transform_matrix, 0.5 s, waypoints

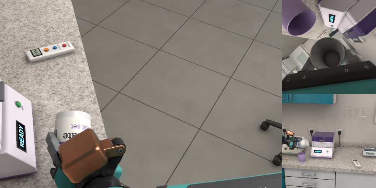R 400 501 166, 95 20 -25, -6 88 48, 70. Camera -53 525 719, 69 -24 -68, -26 -96 7
matrix: -0.317 -0.057 0.947 0.400 0.437 0.877 0.200 0.501 -0.841 0.477 -0.253 0.166; gripper: 0.070

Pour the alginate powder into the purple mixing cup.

matrix: -0.460 0.303 0.834 0.432 0.603 0.797 0.043 0.494 -0.652 0.523 -0.549 0.167; gripper: 0.060
